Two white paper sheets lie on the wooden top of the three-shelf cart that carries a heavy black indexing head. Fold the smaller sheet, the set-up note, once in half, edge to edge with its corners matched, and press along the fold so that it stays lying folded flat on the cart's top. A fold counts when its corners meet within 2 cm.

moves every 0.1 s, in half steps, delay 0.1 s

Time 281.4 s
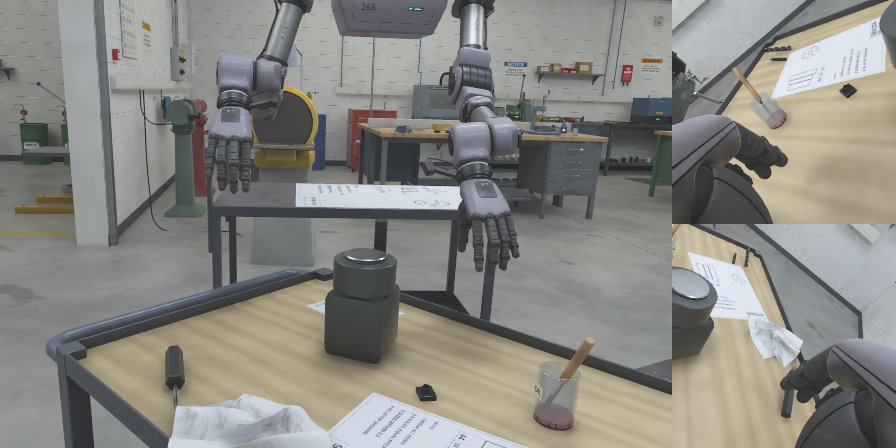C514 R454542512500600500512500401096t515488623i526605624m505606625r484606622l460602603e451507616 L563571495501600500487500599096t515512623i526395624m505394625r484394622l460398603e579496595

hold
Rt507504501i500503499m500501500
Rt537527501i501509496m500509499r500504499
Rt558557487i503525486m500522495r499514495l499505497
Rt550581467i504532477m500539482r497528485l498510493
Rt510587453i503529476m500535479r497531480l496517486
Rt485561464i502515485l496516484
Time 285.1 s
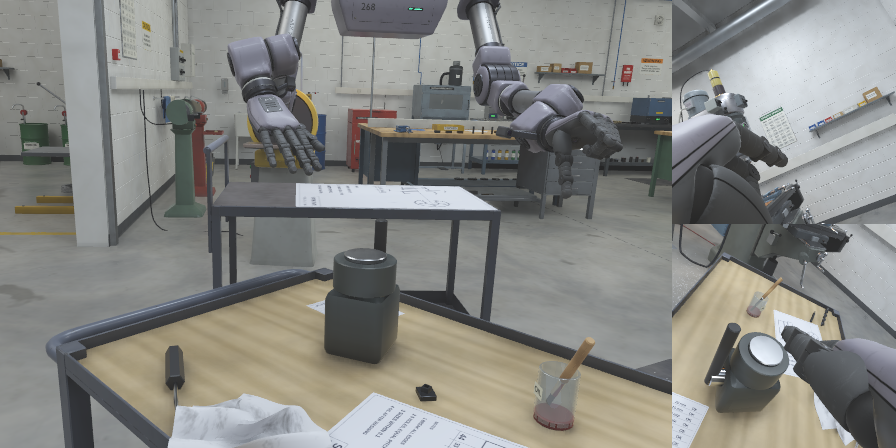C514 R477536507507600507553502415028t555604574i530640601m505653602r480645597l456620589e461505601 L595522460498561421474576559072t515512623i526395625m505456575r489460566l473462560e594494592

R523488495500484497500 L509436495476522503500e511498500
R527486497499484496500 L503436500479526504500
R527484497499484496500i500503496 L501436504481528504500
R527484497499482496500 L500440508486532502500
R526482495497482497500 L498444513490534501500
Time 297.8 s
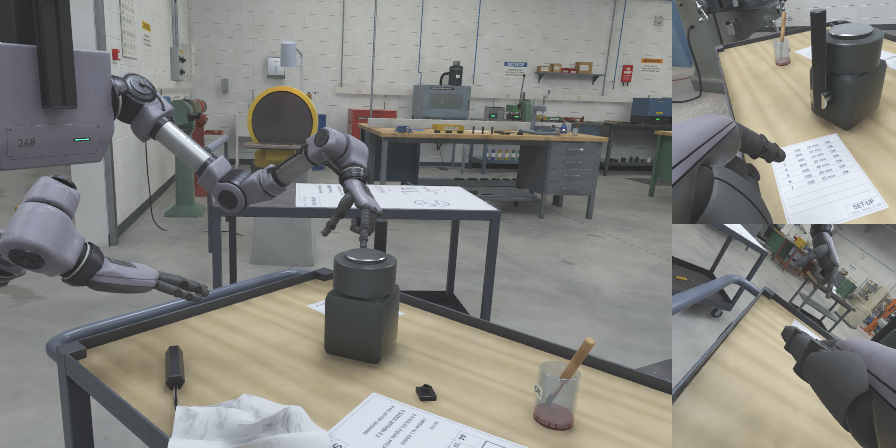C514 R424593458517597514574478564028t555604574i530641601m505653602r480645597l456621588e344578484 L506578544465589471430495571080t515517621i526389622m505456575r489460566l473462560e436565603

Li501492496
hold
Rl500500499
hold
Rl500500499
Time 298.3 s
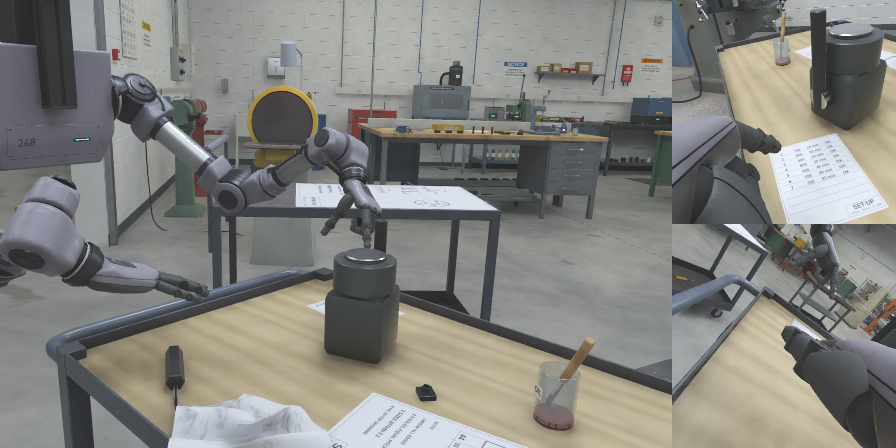C514 R424593458517597514574478564028t555604574i530641600m505653602r480645597l456620589e344578484 L506578544465589471430495571086t515519621i527381618m505456575r489460566l473462560e436565603

Rl499503496
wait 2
R507514502 L503508483
R514528503 L505518465501500499500
R521538505 L509526448
R524544505 L511532435504498499500
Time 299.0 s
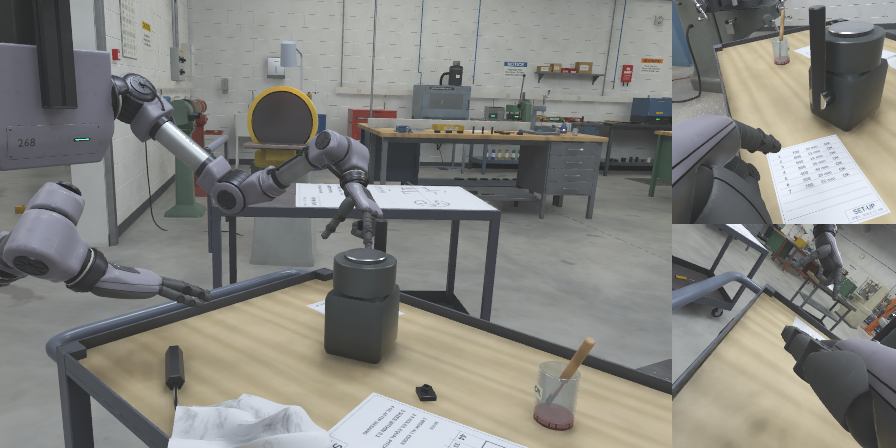C514 R425596459517597515574478564028t555604574i530641600m505653602r480645597l456620588e345578485 L506580540465589472430495571086t515519621i527380618m505456575r489460566l473462560e436565599

R523542504500498500500 L512538425
R520532503 L512540423503498497500
R514524503 L509544431503498497500
R508518503 L507546446503498497500
R504512504 L506548459
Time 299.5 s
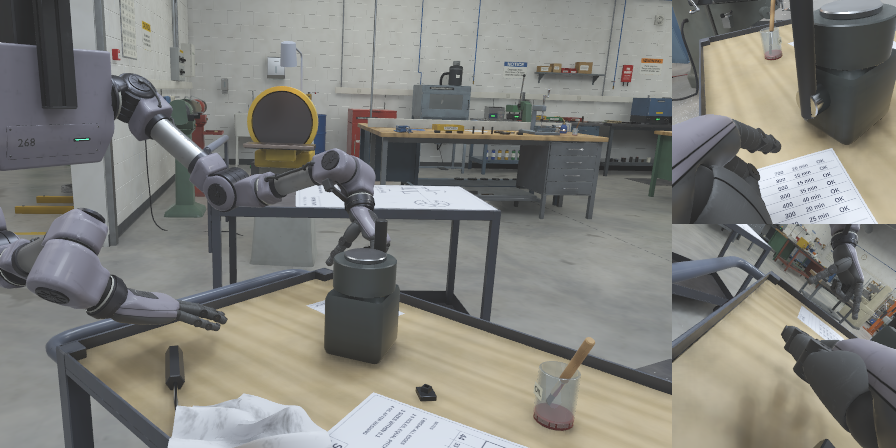C514 R431606460517597515573478565028t555604574i530641600m505653602r480645597l456620588e349577487 L509591521465590474429493570086t515519621i527380618m505456575r489460566l473462560e435559581

R501504501 L505546473
L503540483
L502530487
L502518493
hold
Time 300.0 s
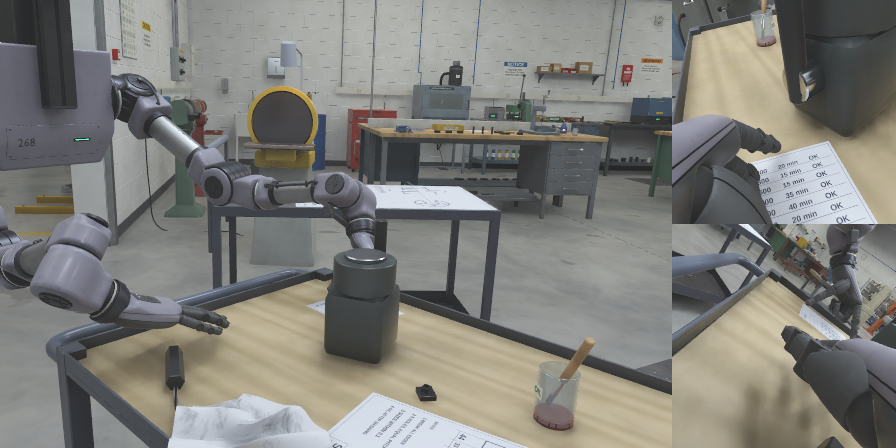C514 R432607460517597515573478565029t555604574i530641600m505653602r480645597l456620588e349577487 L510602514466591474429493570086t515519621i527380618m505456575r489460566l473462560e436555575

hold
hold
hold
L500504500
L500510500
L500512500
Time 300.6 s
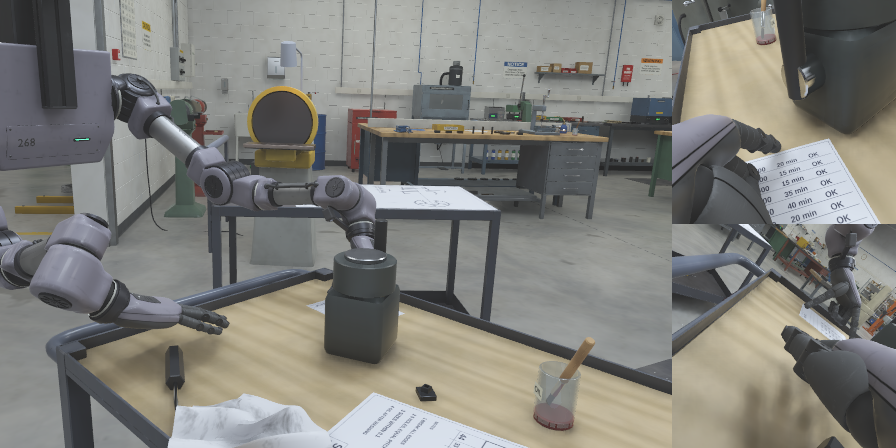C514 R432607460517597515573478565029t555604574i530641600m505653602r480645597l456620588e349577487 L511603513467591474429494570086t515519621i527380618m505456575r489460566l473462560e436554575

L500512500
L500510500
L500500500
Li500499499
hold
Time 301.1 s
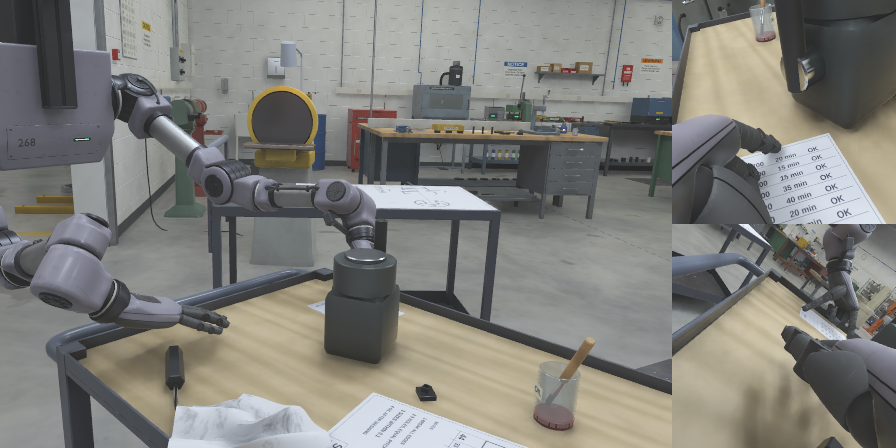C514 R432607460517597515573478565029t555604574i530641600m505653602r480645597l456620588e349577487 L511605513467591474429494570086t516519620i527380618m505456575r489460566l473462560e436554574

hold
Li500499499
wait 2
L499502501i500496498
L499504501i501494496
L499506501i501494496
Li500499499
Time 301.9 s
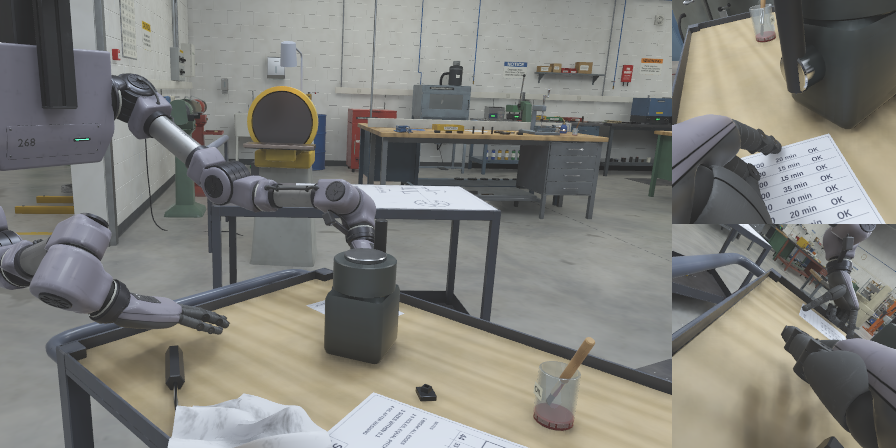C514 R432607460517597515573478565029t555604574i530641600m505653602r480645597l456621588e349577487 L511605513467591474429494570086t515519620i527380618m505456575r489460566l473462560e436554574

Rl500500499 Li500499499
Li501495497
Rl500500499 Li501494496
Rl499503496 Li501494496
Ri500502497 Li500500499
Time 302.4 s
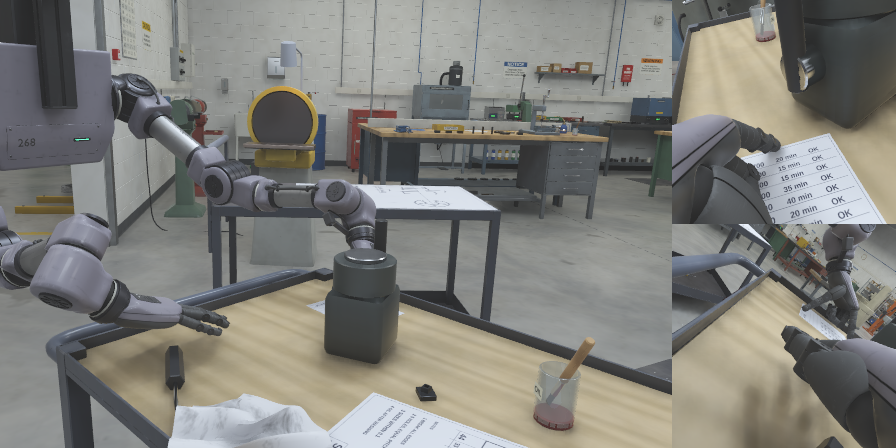C514 R432607460517597515573478565029t555604574i530641600m505653602r480645597l457619590e349577487 L511605513467591474429494570088t516519620i528378616m505456575r489460566l473462560e436554574

Lt499498500i500502501
L499506499501500501500
L497506500503500503500t499499501i500501501
hold
hold
